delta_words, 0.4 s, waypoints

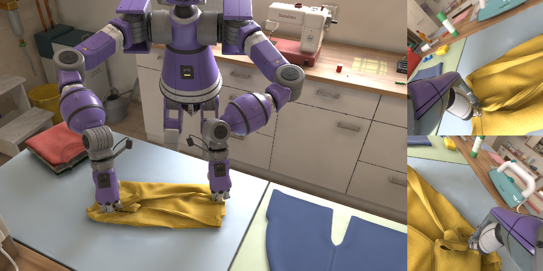R -263 808 701, 1 98 22, 16 21 -96, 0, tips 15 43 124, 22 49 125, 2 49 126, -13 47 121. L 37 823 752, 1 98 18, -13 -18 98, 0, tips 15 -38 125, 21 -51 126, 7 -50 126, -13 -47 122. Base. Camera 850, 0 61 79, 100 0 0

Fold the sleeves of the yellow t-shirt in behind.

R near 3 tipaway 0t506536480i497476488m503488493r500501501 L down 1 near 7 tipaway 0t506459477i497525487m498513492r500500500 B500500500
